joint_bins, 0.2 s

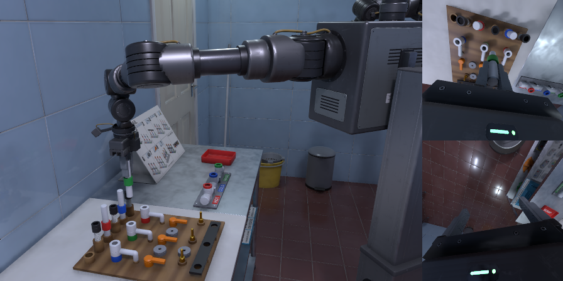R joints 120 43 -105 122 -84 22 168, 445 -282 450, 0 0 -100, 0 100 0, 110. L joints 90 84 -108 81 -73 3 -37, 362 680 239, 0 0 -100, 82 -57 0, 19. Torso joints 935. Camera -646 788 682, 88 -35 -33, -37 -93 -1

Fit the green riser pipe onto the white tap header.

127 128 128 128 128 127 128 255 135 112 122 145 128 124 160 0 129
